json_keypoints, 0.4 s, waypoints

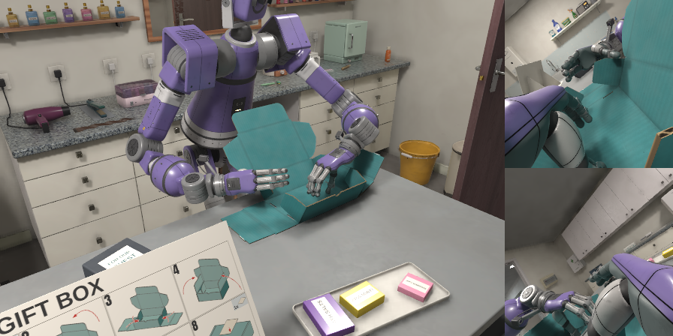R 388 -119 942, 5 99 -13, 93 0 37, 96, tips 15 -14 122, 21 105 124, 4 108 124, -13 108 121. L 453 12 870, 2 -32 -95, -3 95 -32, 61, tips 15 -9 124, 21 -85 126, 4 -85 126, -12 -86 122. Base. Camera 1214 -752 1467, -74 51 -44, 58 82 -3
{"right": {"points": [381.4, -238.1, 957.2, 333.7, -119.2, 920.3, 441.6, -119.3, 963.0], "thumb": [14.7, -13.7, 122.4], "index": [20.9, 105.0, 124.4], "middle": [4.4, 107.6, 124.5], "ring": [-12.8, 108.3, 121.2]}, "left": {"points": [450.2, 50.9, 983.1, 451.1, 50.7, 856.5, 453.9, -26.1, 882.6], "thumb": [15.0, -9.1, 123.9], "index": [21.3, -85.3, 125.9], "middle": [4.2, -85.4, 125.6], "ring": [-12.3, -86.3, 121.8]}, "base": [0.0, 0.0, 0.000]}

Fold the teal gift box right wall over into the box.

{"right": {"points": [422.4, -233.9, 955.7, 374.6, -115.2, 918.6, 482.5, -115.0, 961.2], "thumb": [14.6, -13.1, 123.0], "index": [20.9, 106.9, 123.8], "middle": [4.5, 107.6, 124.4], "ring": [-12.7, 107.5, 121.4]}, "left": {"points": [449.6, 53.5, 968.2, 449.6, 56.9, 839.3, 452.5, -31.8, 871.5], "thumb": [12.3, 4.3, 123.3], "index": [21.3, -85.1, 125.9], "middle": [4.1, -85.9, 125.5], "ring": [-12.4, -86.2, 121.8]}, "base": [0.1, 0.0, 0.000]}
